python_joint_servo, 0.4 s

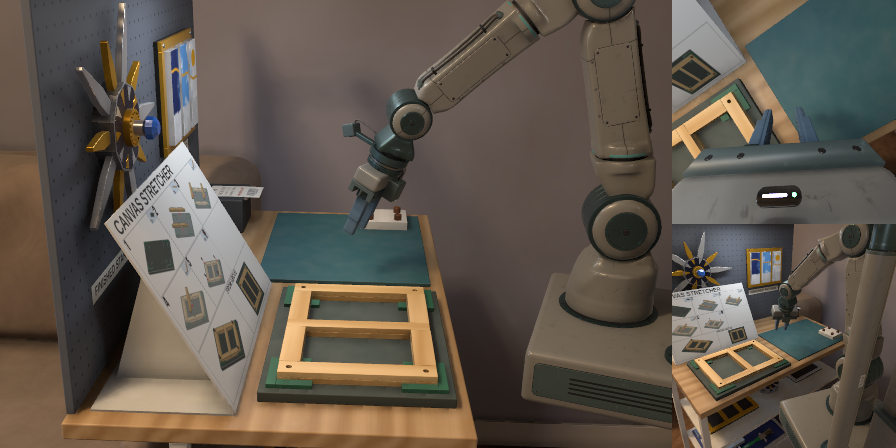R joints -11 6 4 126 -16 26 -144, 497 89 918, 39 -1 -92, -14 -99 -5, 32. Torso joints 407. Camera 60 1344 1386, 33 -88 -33, -93 -36 2
arm.servo_j([-0.199, 0.107, 0.061, 2.204, -0.273, 0.458, -2.510])
arm.gripper.move(0.032)
torso.move(0.407)

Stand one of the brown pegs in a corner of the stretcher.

arm.servo_j([-0.062, 0.145, -0.026, 2.154, -0.245, 0.478, -2.560])
